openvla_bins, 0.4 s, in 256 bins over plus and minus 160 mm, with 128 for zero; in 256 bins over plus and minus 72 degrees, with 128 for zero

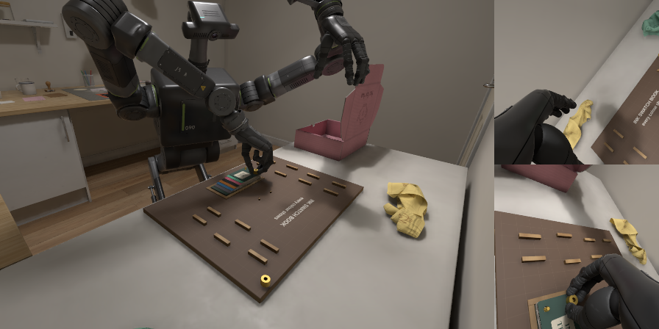R 25 13 735, -5 91 42, 99 0 13, 7, tips 15 36 124, 24 58 125, 6 57 125, -10 42 56, -22 42 51. L 212 -216 620, -4 91 42, -47 -39 79, 96, tips 15 12 123, 21 -106 124, 4 -106 125, -13 -107 122, -28 -104 102. Camera 1121, 4 -91 -42

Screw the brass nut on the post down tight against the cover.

128 128 128 128 140 133 0 128 128 128 128 128 128 128 128 128 128 128 128 128 128 128 128 128 128 128 128 128 255 128 128 128 128 128 128 128 128 128 128 128 128 128 128 128
